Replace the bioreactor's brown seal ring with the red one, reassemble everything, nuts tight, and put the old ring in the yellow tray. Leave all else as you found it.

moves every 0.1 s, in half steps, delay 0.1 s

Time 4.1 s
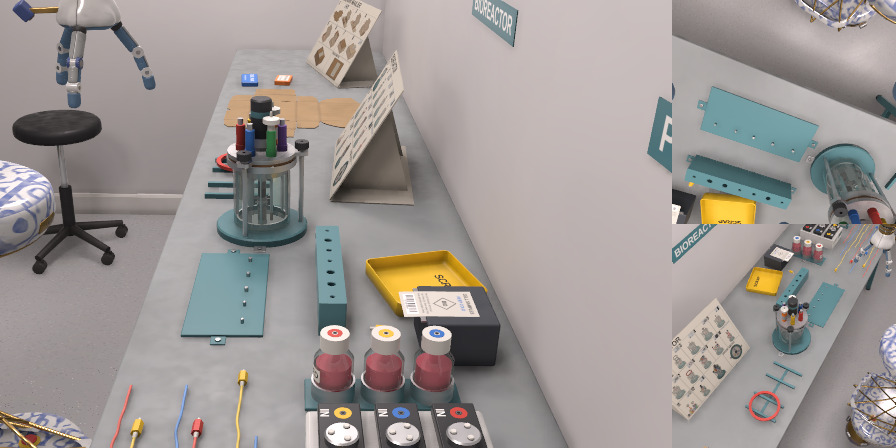C524 R411573539501600500509500600142t500418647i571541647m429541647e333504562

hold
R500494500
R500480500e500482500
R500464500e500464500
R500454500e500454500
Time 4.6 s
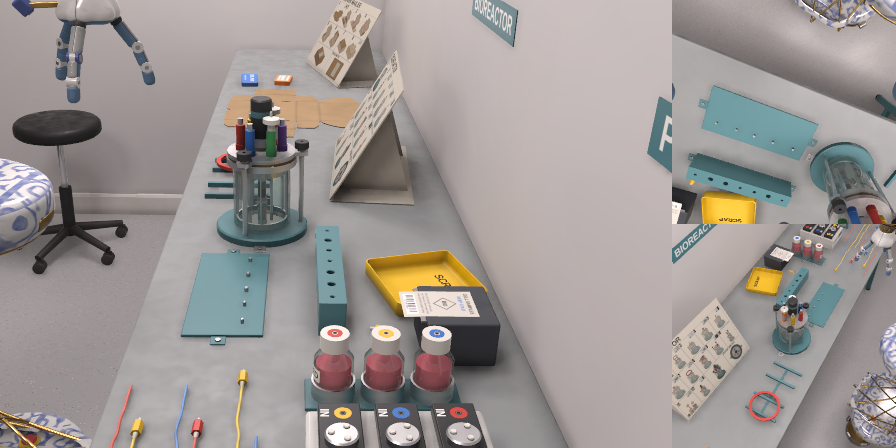C524 R411569539501600500509500600142t500418647i571541647m429541647e333500562

R500456500e500456500
R500464500e500458500
R500482500e500474500
hold
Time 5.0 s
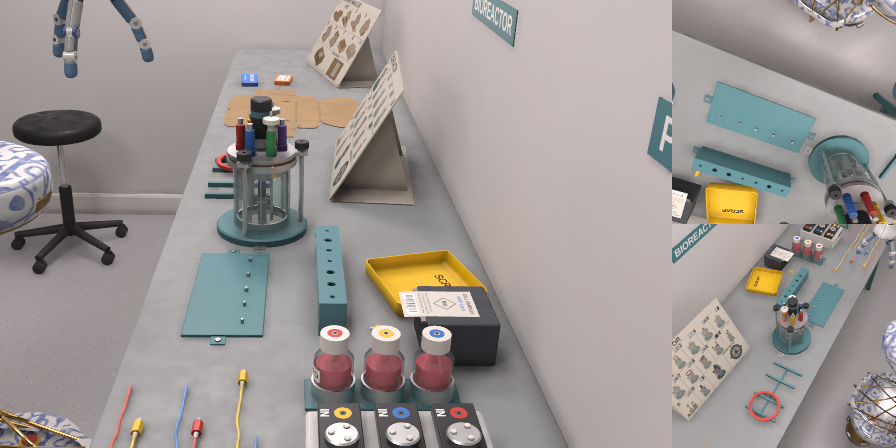C524 R411562539501600500509500600142t500418647i571541647m429541647e333492562

hold
hold
hold
R505496515500504500500t500502500i499499500m501499500
R513494533500508500500t500507500i494497500m506497500
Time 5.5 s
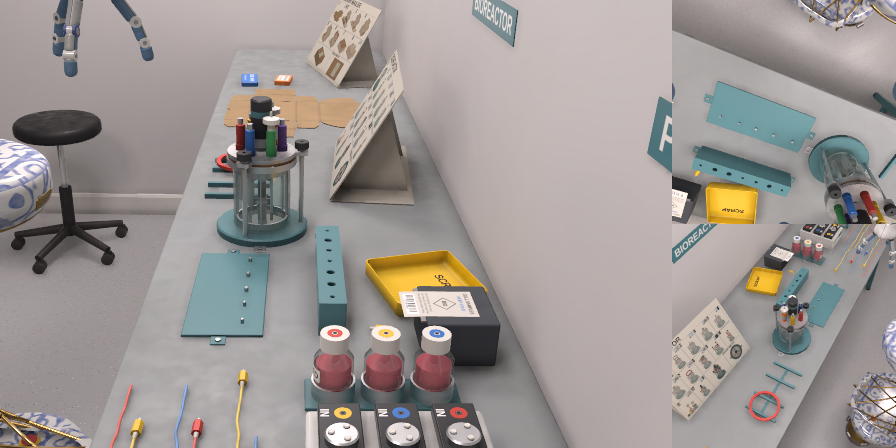C524 R411562539501600500509500600142t500418647i571541647m429541647e333492562

R522506557500512500500t500512500i490494500m510494500
R527520575500514500500t500511500i490495500m510495500
R530530586500516500500t500509500i491495500m509495500
R531536589500518500500t500506500i491495500m509495500
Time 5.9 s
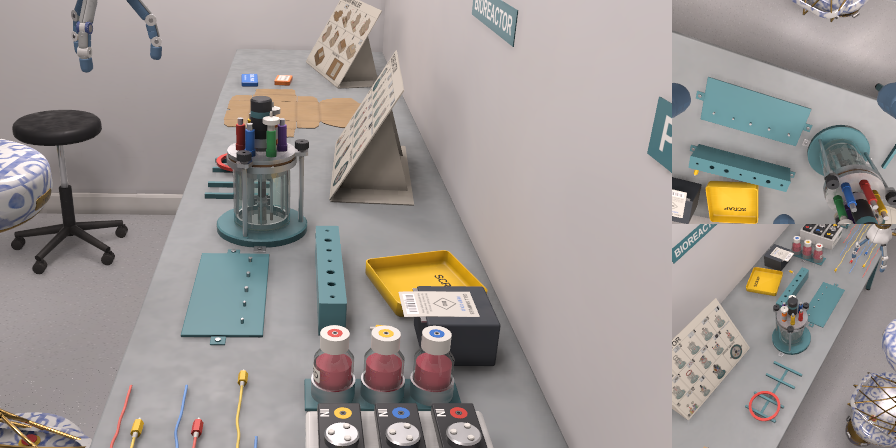C524 R416564552501600500518500598123t500431647i560535647m440535647e336492563

R534540588500520500500t500505500i491494500m509494500
R534540588500518500500t500505500i491495500m509495500
R532540587501518498500t500506500i491495500m509495500
R532542587501518498500t500507500i491495500m509495500
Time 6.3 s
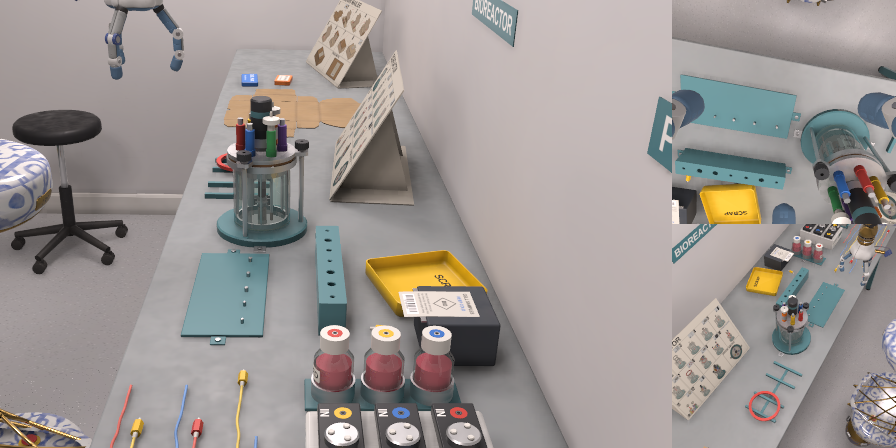C524 R423573571500600499532501595102t500438647i550529647m450529647e345493564

R531544581503518499500t500508500i491494500m509494500
R527546572503516499500t500508500i490494500m510494500
R518544548501514498500t500508500i490494500m510494500
R511538525501510498500t500508500i491495500m509495500
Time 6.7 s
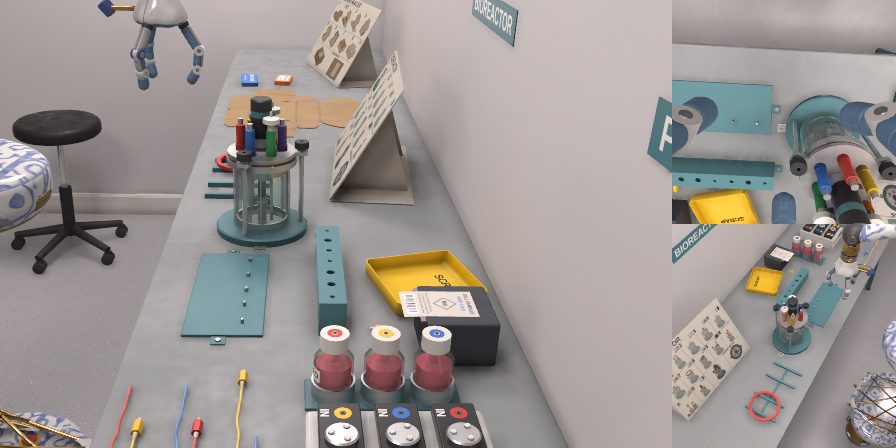C524 R428582588500600500543500590079t500447647i539522647m461522647e355496567

R504522509t500509500i495497500m505497500
Rt500512500i496498500m504498500
Rt500504499i493496498m507496498
Rt500519495i475486490m525486490
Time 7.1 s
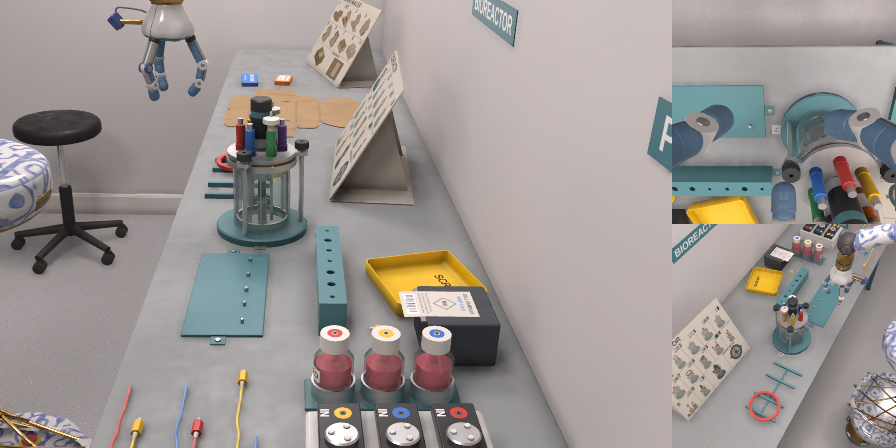C524 R429586590500600500546500589060t500459647i532518647m468518647e356496567

Rt500504500i500501500m500501500
R500500500t500512498i491495497m509495497
Rt500495502i513507504m487507504 B502501500
B508506500
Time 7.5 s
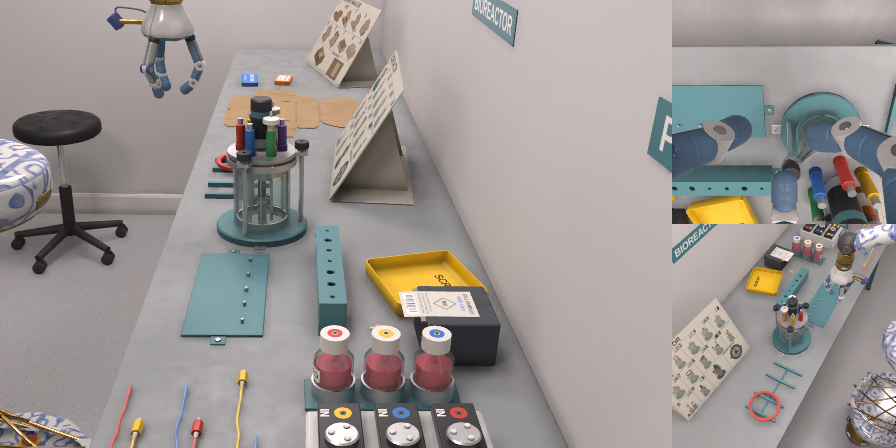C524 R429586590500600500546500589036t500470645i521512644m479512644e356496567

B517512500
B526518500
B533522500
B538526500
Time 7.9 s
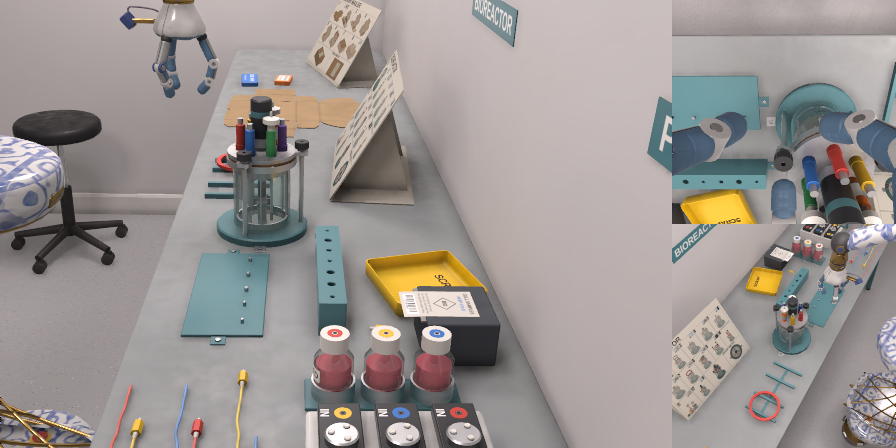C524 R438586595500600500546500589054t500465647i530517646m470517646e367496573

B540528500
B541528500
B539527500
B536525500
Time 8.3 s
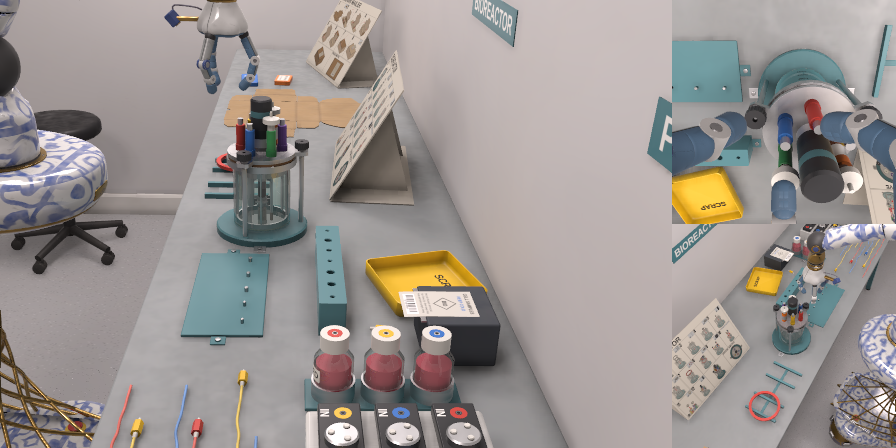C524 R456586605500600500546500589055t500464647i530517646m469517646e385496583

B530521500
B523515500
B514509500
B506504500
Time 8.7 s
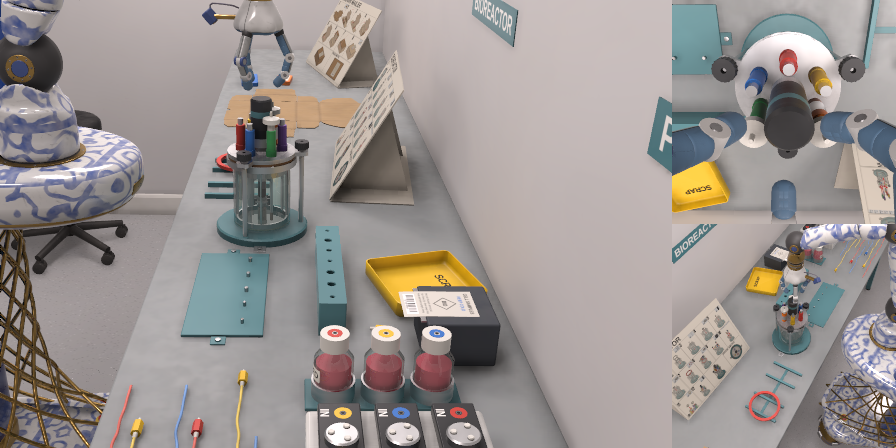C524 R469587612500600500546500589055t500464647i530517646m469517646e396496589

hold
hold
hold
hold
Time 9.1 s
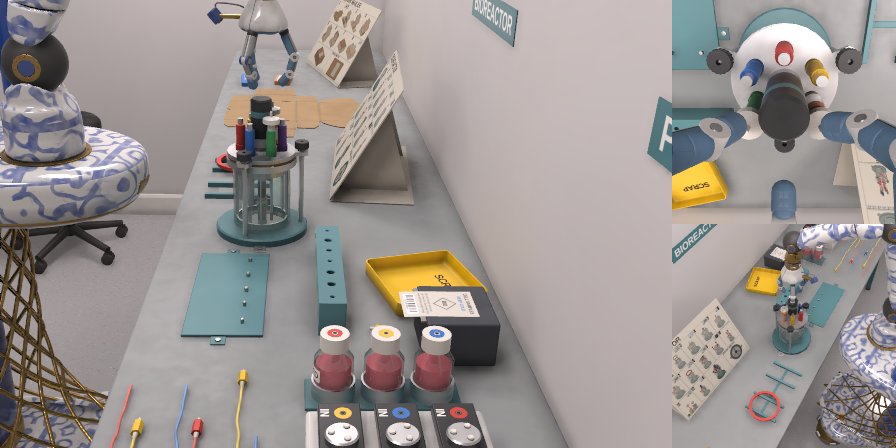C524 R469586613500600500546500589055t500464647i530517646m469517646e396496590

R497518501
R493536500
R495548501
R497550501
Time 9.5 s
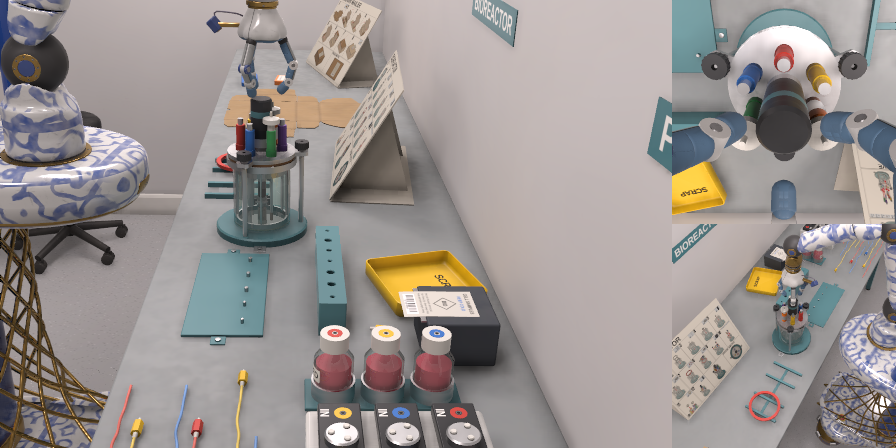C524 R468593613500600500546500589055t500464647i530517646m469517646e398497590

R497546501
R498536499
R498520499
hold
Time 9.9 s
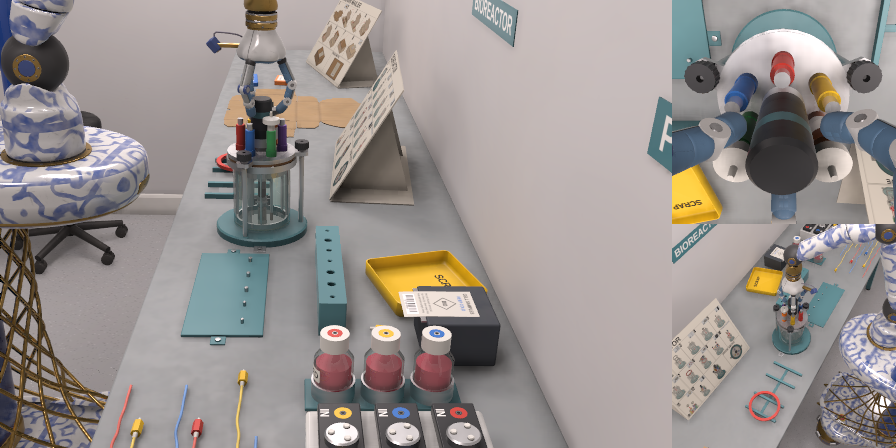C524 R468601613500600500546500589055t500464647i531517646m469517646e401498590

R500500500
hold
Rt500503500i498499500m502499500
Rt500505500i496498500m504498500
Rt500505500
Rt500505500i496498500m504498500
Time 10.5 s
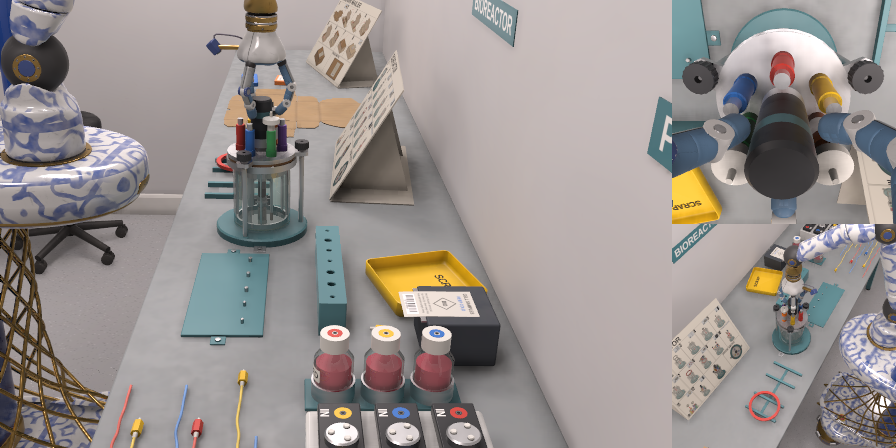C524 R468601613500600500546500589047t500469647i528516646m472516646e401498590

Rt500505500i496498500m504498500
Rt500505500i496498500m504498500
Rt500499500i496498500m504498500
Rt500499500i496498500m504498500
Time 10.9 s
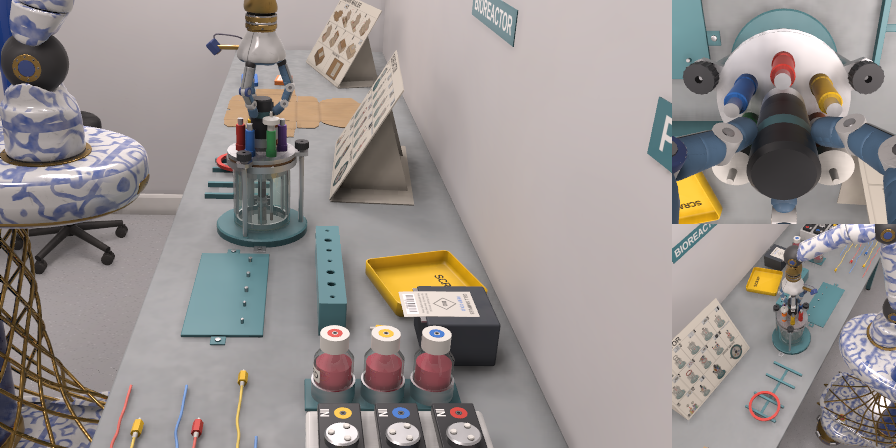C524 R468601613500600500546500589040t500472647i524514647m476514647e401498590

Rt500505498i495497498m505497498
Rt500516495i484491493m516491493
Rt500524490i474486485m525485485
Rt500525489i472484483m528484483
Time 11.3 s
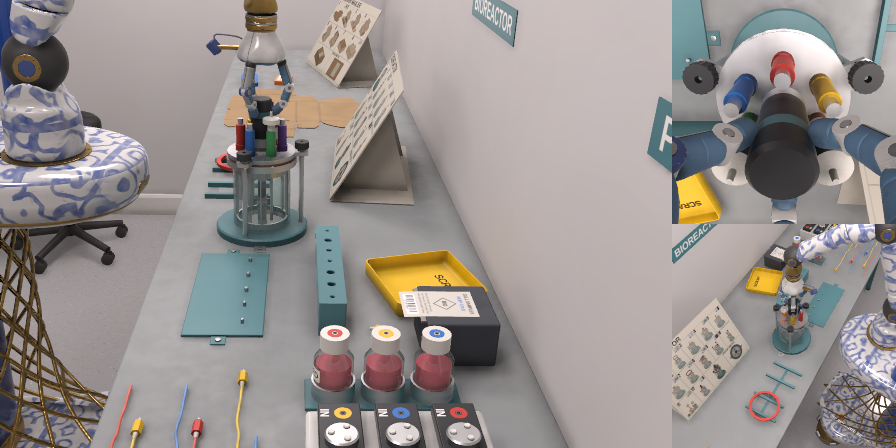C524 R468601613500600500546500589036t500474646i522513646m478513646e401498590

hold
Rm527483483
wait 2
R500480500
R500458500
R500430500
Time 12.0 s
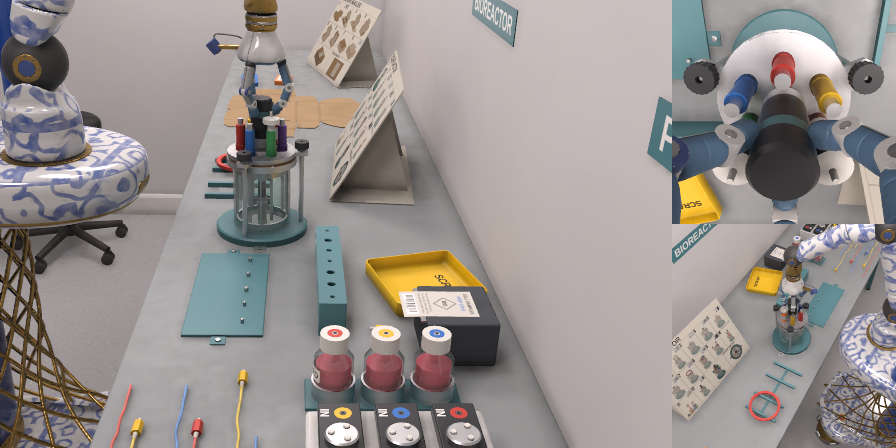C524 R468598613500600500546500589035t500474646i521513646m478513646e399497590

R502408501
R501406498
R500418493
R496448472
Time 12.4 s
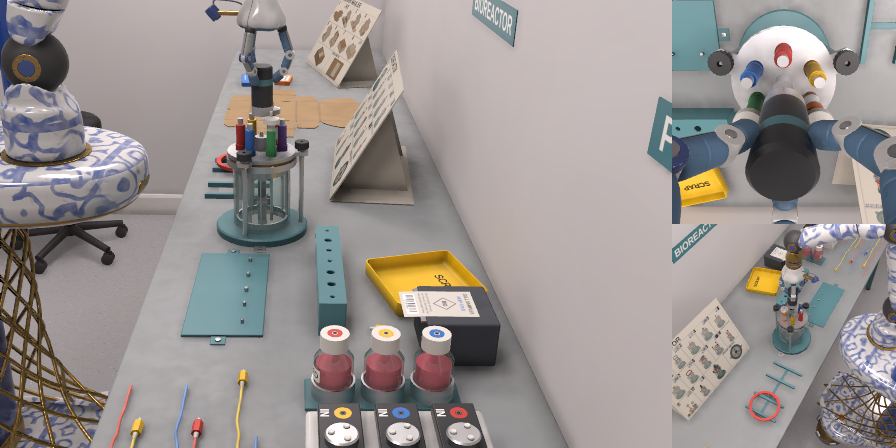C524 R468581613500600500546500589035t500474646i521513646m478513646e393495589

R494480448
R491512422
R487534408
R487546406
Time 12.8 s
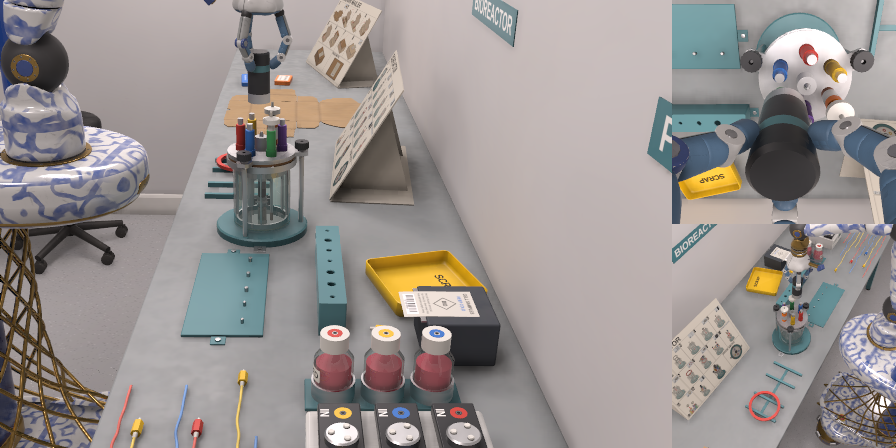C524 R467579600500600500546499589035t500474646i521513646m478513646e389494587

R487550406
R487554408
R486556410
R488558411
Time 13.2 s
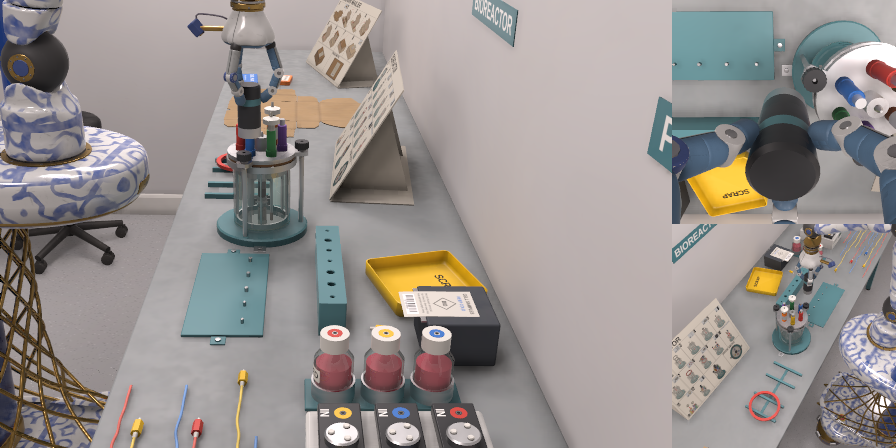C524 R465590580500600501546499589035t500474646i521513646m478513646e391494583

R488558411
R487560413
R486560415
R487560413500500500500m528484483
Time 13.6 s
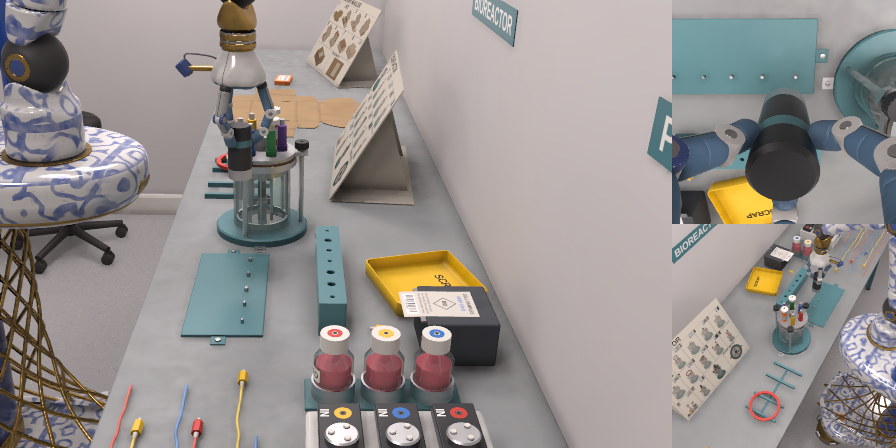C524 R462604561500600500546500589035t500474646i521513646m478513646e397497578

R489560414
R490562415
R489562417
R488564416
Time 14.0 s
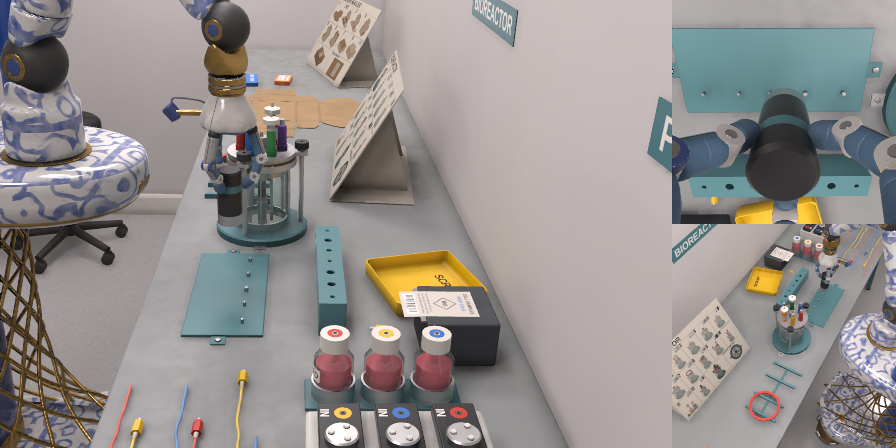C524 R460617542500600501546499589035t500474646i521513646m478514646e407502568

R490564415
R489566417
R491566422
R492564435
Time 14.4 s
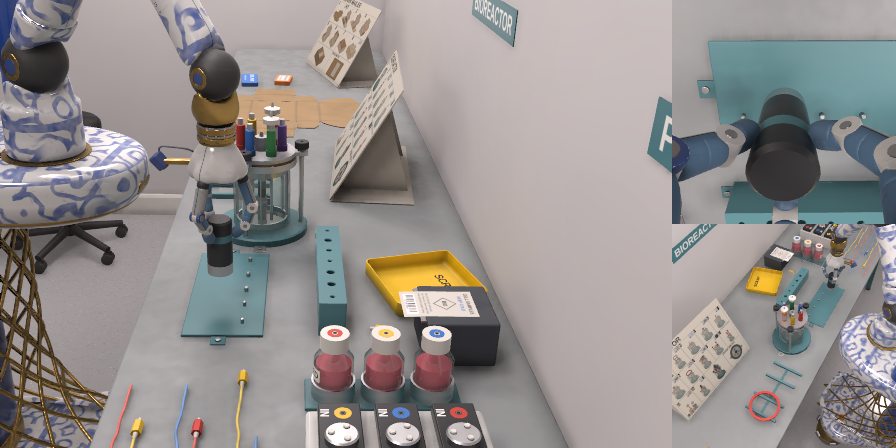C524 R458632524500600501546499589035t500474646i521513646m478514646e414511555

R495560450
R497546475
R500528493
R502512501
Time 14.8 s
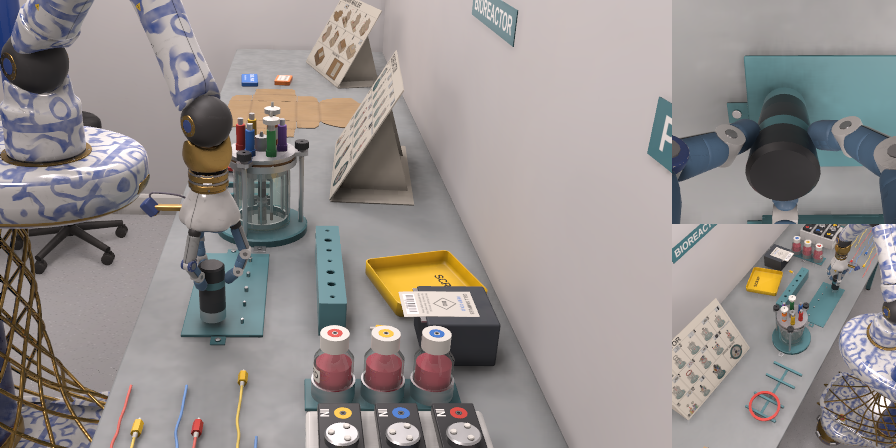C524 R457644515500600501546499589035t500474646i521513646m478514646e418518548

hold
hold
R500500500t500518492i479488489m522487489
Rt500506498i492496497m508495497
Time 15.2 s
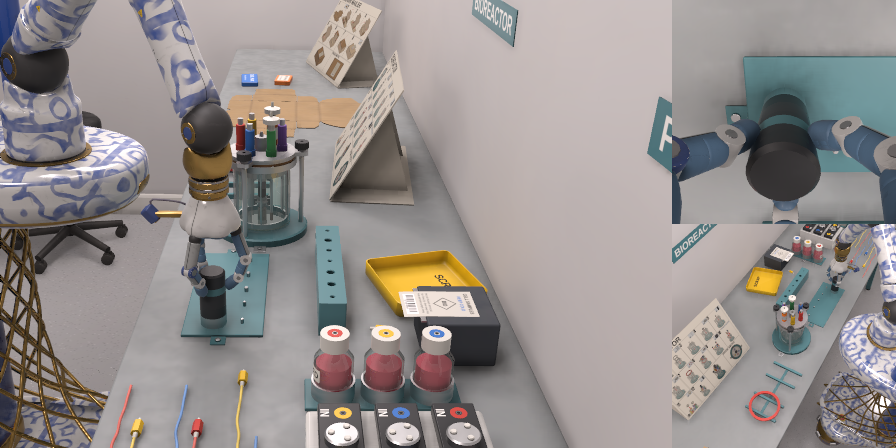C524 R457645515500600500546500589035t500474646i522513646m478514646e419518548

Rt500499500i501500500m499500500
Rt500499500i501500500m499500500
Rt500498500i501500500m499501500
Rt500498500i501501500m499501500
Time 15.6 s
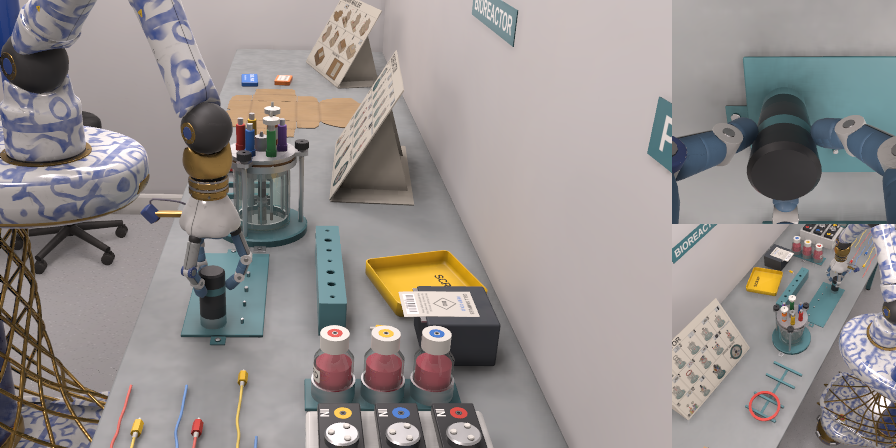C524 R457645515500600500546500589040t500472647i524515646m476515646e419518548

Rt500494500i504502500m495502500
Rt500494500i506503500m494502500
Ri505502500
hold
hold
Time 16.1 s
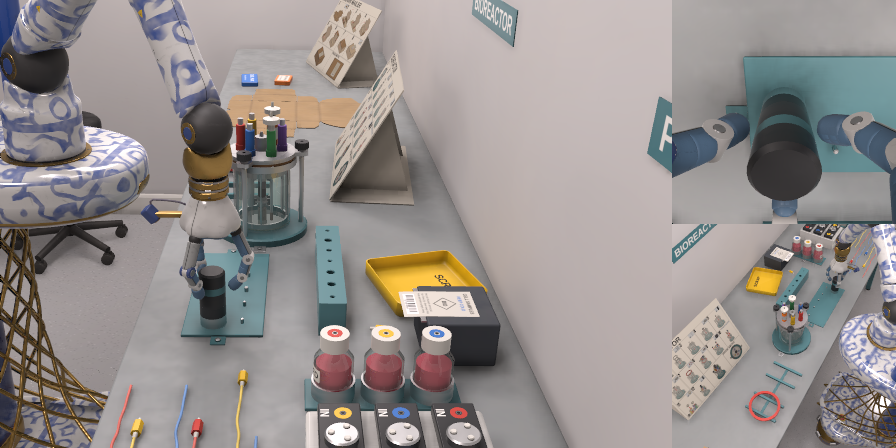C524 R457645515500600500546500589052t500466647i529517646m471517647e419518548

hold
R500474500t500503500i498499500m502498500
R499448502t500505500i496498500m504497500
R499422509500502500500t500505500
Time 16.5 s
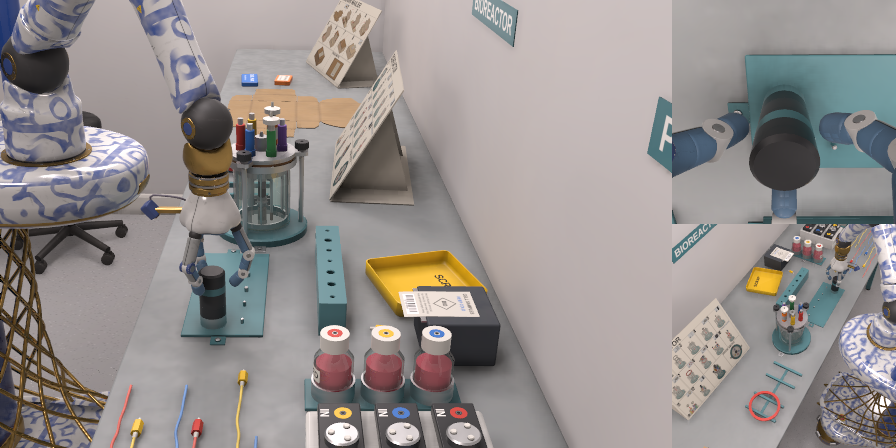C524 R457640515501600500546500589049t500468647i528517646m472516647e416515550

R504408521500504500500t500504500i496497500m504498500
R509410543502506501500t500506498i493496498m507496498
R512420566502508501500t500501500i499499500m502499500
R513432583499510502500t500506498i493496497m508496497
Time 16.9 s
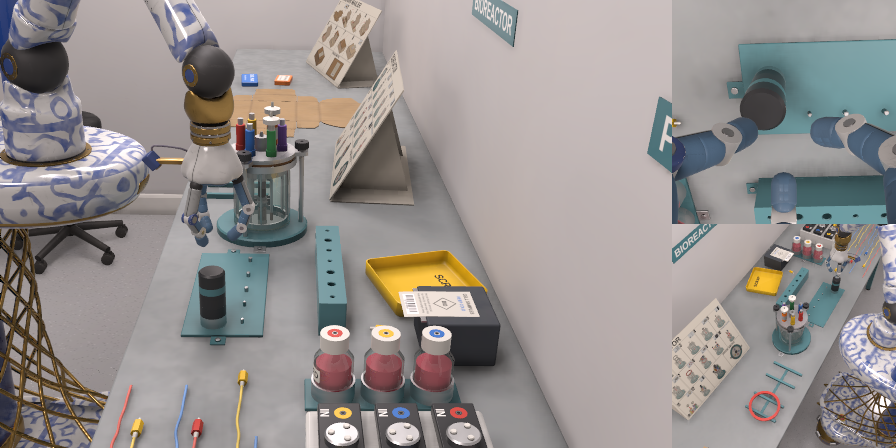C524 R459621524501600500550500587036t500474646i523513646m478513646e408505560

R514442590499510502500t500498501i502501501m498501501
R515448595502508501500i502501501
R517452596502508501500
R517456596502510501500
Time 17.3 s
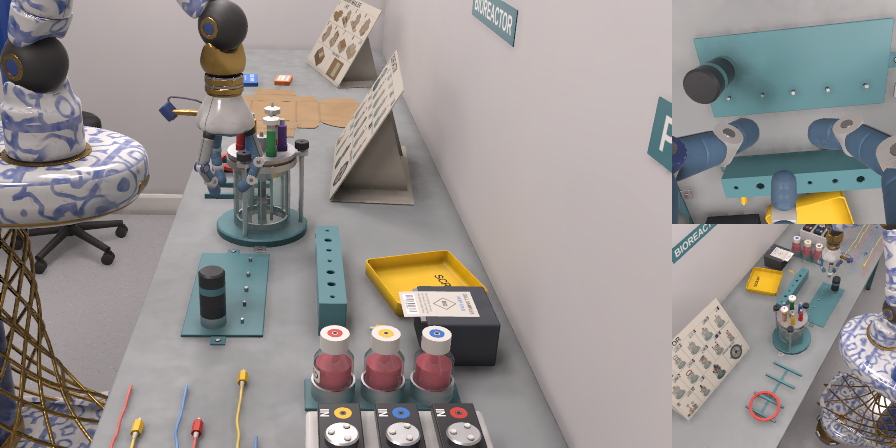C524 R462610544500600499556500583039t500472646i524514646m477513646e402499572

R517458599502510501500
R516460601502508501500
R516462598500508500500
R516464601501508498500
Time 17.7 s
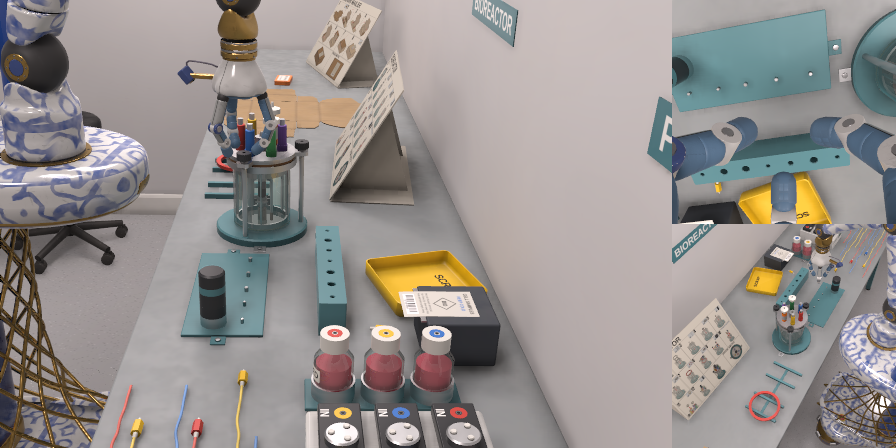C524 R465601566500600499561501579040t500472647i524514646m476514647e396496580

R518466602503508499500
R518470602502508501500
R518472602500508500500
R517476604500508500500
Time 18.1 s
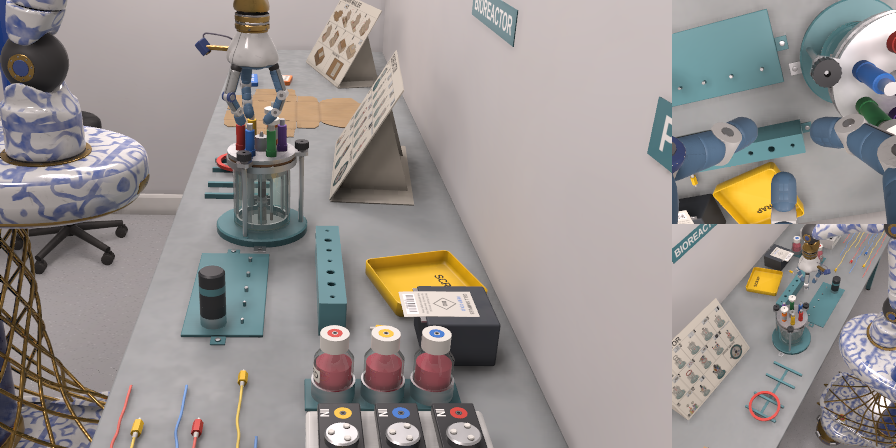C524 R468594588500600499566501575040t500472647i524514646m476514647e395496585

R518480606503508499500
R519490605503510499500
R517500604500508500500
R517518596500508500500
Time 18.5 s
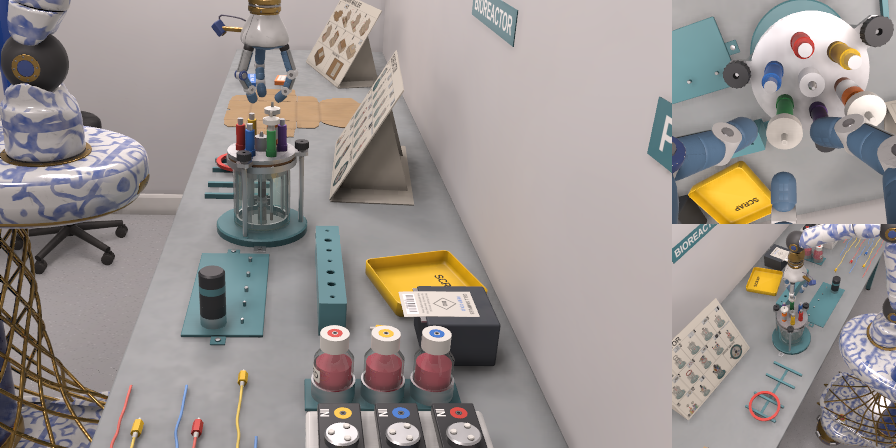C524 R471592610500600499571501571040t500472647i524514646m476514647e399497590

R513540583503508499500
R509562547
R501576517501502498500
R499568502
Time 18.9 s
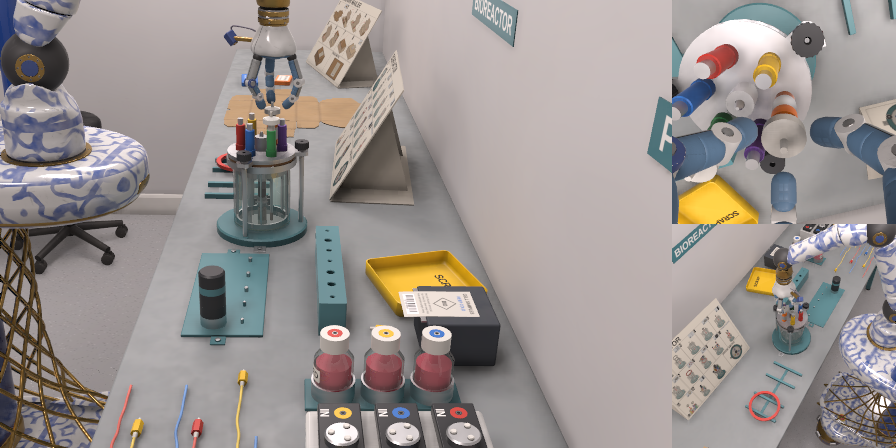C524 R473604622500600500574500568040t500472647i524514646m476514647e408501595

R500548500
R498526499
hold
hold
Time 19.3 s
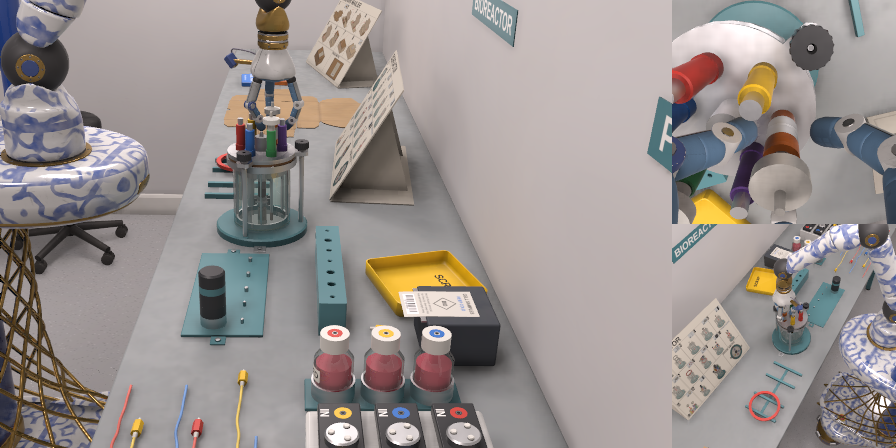C524 R473611622500600500574500568040t500472647i524514646m476514647e411503595

R501498498
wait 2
Rt500505500i496498500m504498500
hold
Rt500505500i496498500m504498500
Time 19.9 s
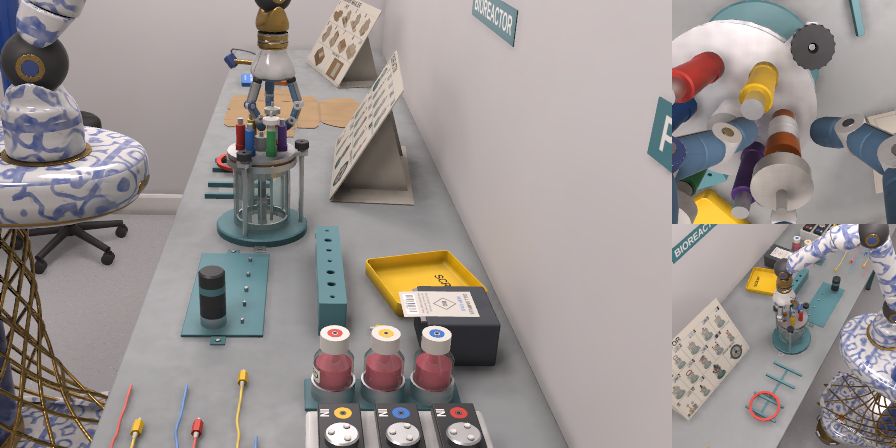C524 R473611622500600500574500568036t500474647i523513647m477513647e410503595

Rt500505500i496498500m504498500
Rt500505500i496498500m504498500
Rt500505500i496498500m504498500
Rt500505500i496497500m504497500
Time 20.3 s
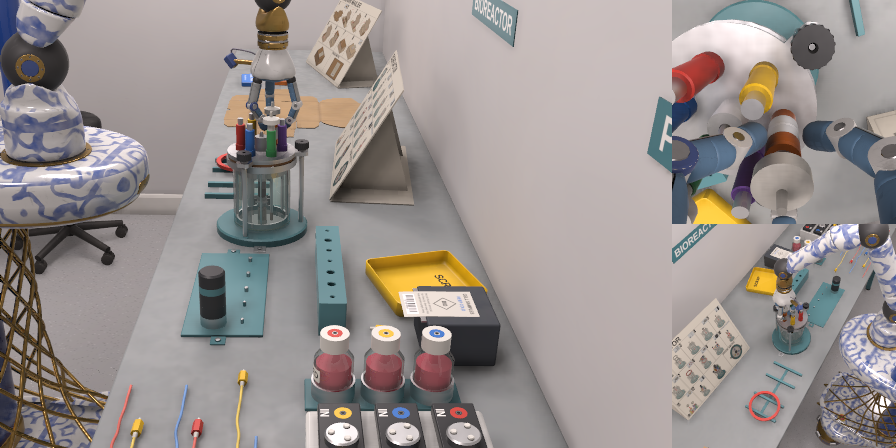C524 R473611622500600500574500568025t500480647i518511647m482510647e410503595

Rt500505500i496497500m504497500
Rt500500499i496497500m504497500
Rt500504498i496497498m504498498
Rt500510495i488493493m512494493
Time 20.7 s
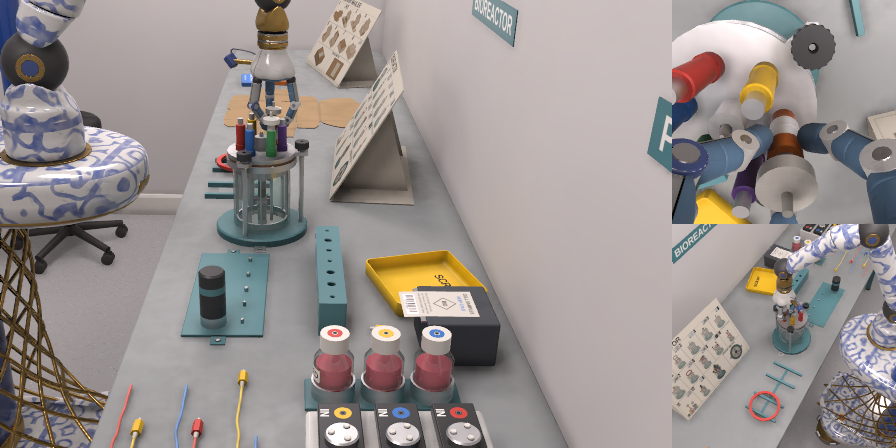C524 R473610622501600500574500568020t500482647i516509647m485508647e410503595

Rt500516492i482490488m518490488
Rt500517492i480489488m520489488
Ri481489488m519489488
hold
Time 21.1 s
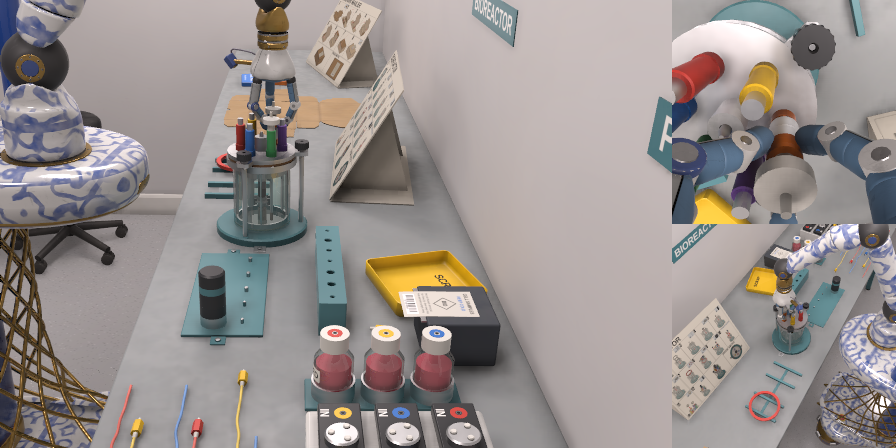C524 R473611622500600500574500568016t500484646i514509646m486508646e410503595

hold
R500476500
R500452500
R502426497500498500500
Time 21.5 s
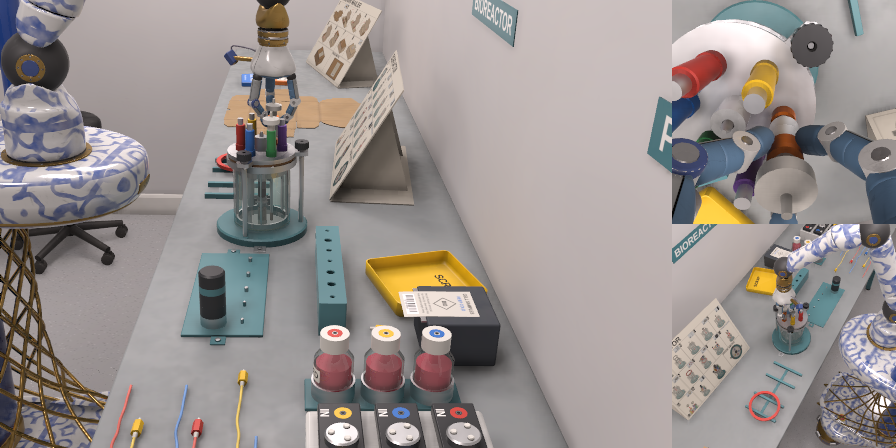C524 R473606622501600500574500568016t500484646i514509646m486508646e408501595

R508410491500494500500
R518416474500490500500
R528438454499490502500
R540476433501490503500
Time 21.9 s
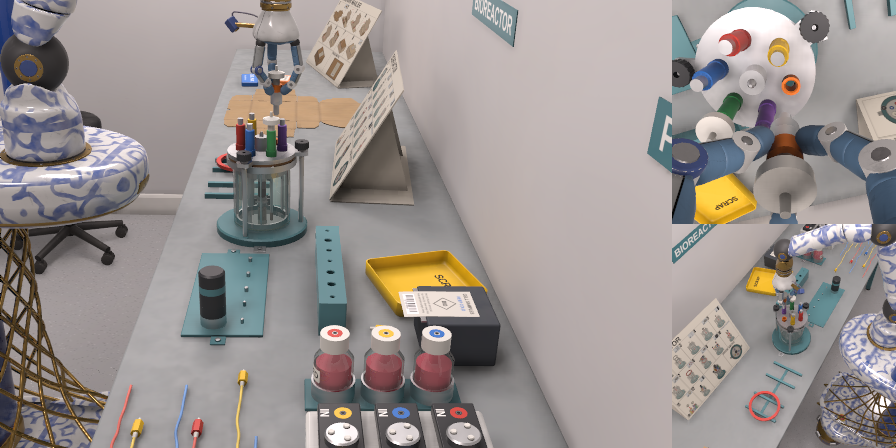C524 R476589616501600500570500572016t500484646i514509646m486508646e404499592

R548510419502488501500
R548538417500488500500
R544552419498488499500
R541562424498488499500
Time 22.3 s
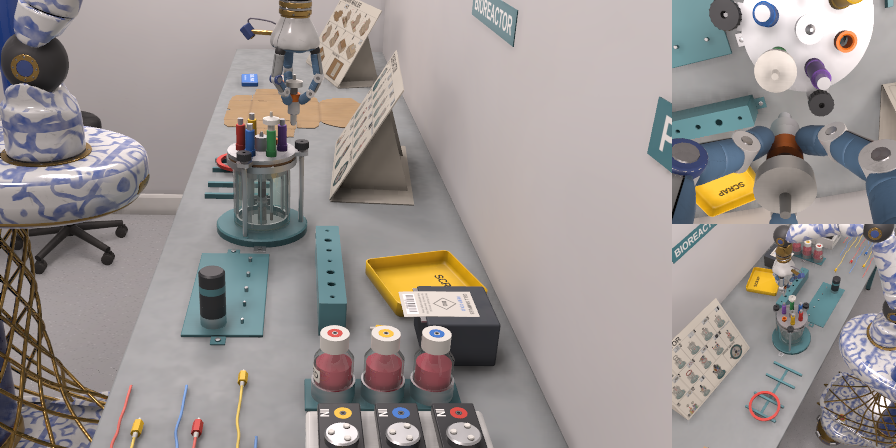C524 R487595599500600500563500578016t500484646i514509646m486508646e412503587

R539566428500488500500
R536570428500488500500
R535572430499488497500
R534574432499488497500e547540477
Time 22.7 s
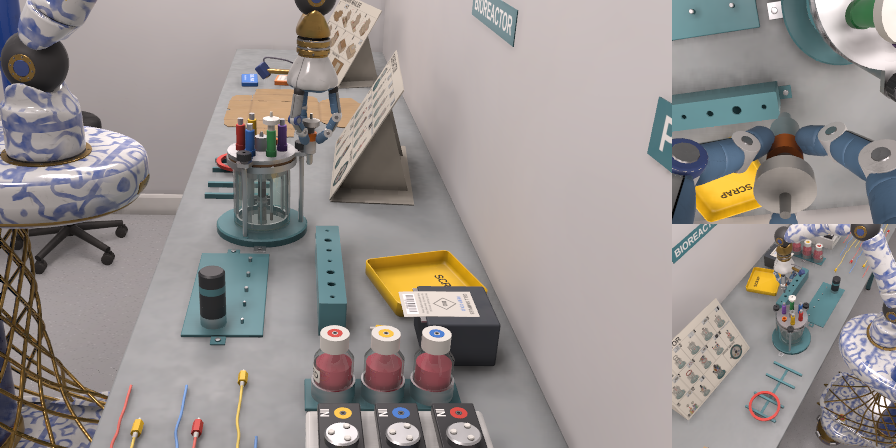C524 R495610584500600500556500583016t500484646i514509646m486508646e423510581

R532576435500490500500
R531578441500490500500i482488488
R526578448499490497500
R515566467499490497500
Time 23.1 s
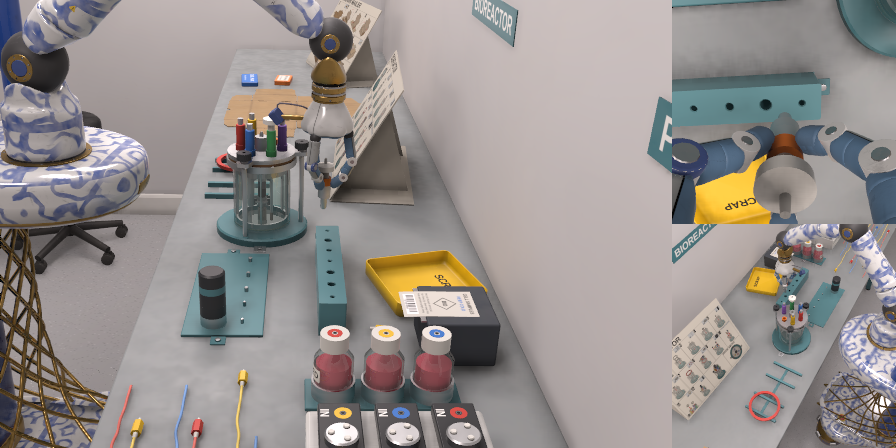C524 R502627571500600501549500587016t500484646i514509646m486508646e433521575

R507548485
R501526494
hold
hold
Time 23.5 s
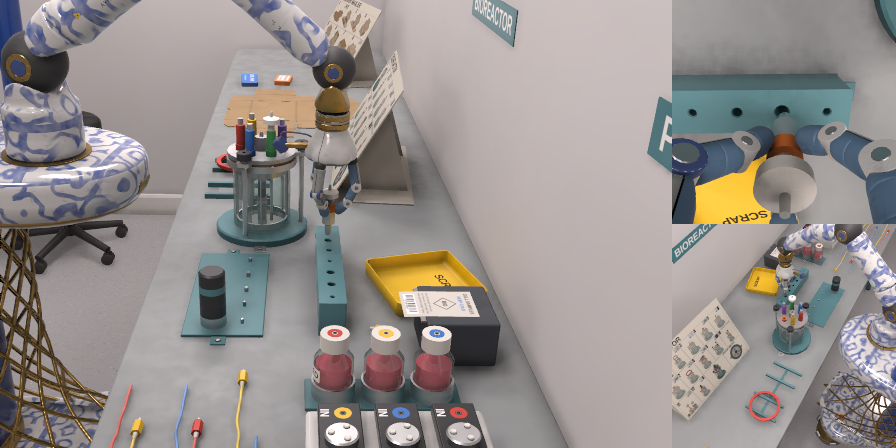C524 R503634569500600500547500588016t500484646i514509646m486508646e436525573

hold
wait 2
R500504500499498502500
R501508498
R501510498
